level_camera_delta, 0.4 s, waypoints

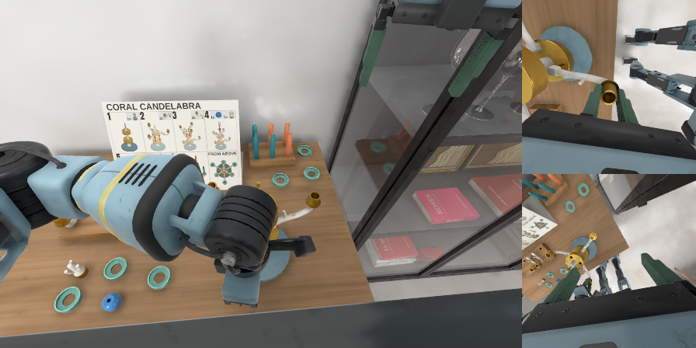R 209 162 314, 1 100 0, 97 -1 -25, 110. L -22 452 132, 0 100 -1, -12 -1 -99, 27. Base. Camera 664, 0 75 66, 100 0 0

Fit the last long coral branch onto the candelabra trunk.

R500500500 L500506500500500500474 B500500500
